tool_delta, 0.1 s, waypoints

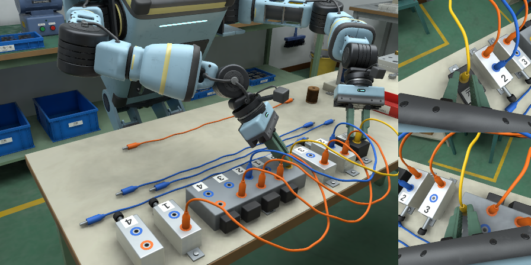R 194 415 669, 61 76 -23, -35 0 -94, 11. L 400 416 791, -11 76 -64, -99 0 17, 22. Base. Camera 1274, 1 47 88, 100 -1 0

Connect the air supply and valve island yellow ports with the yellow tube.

R499500496500500500511 L499499496500499499500 B500500500
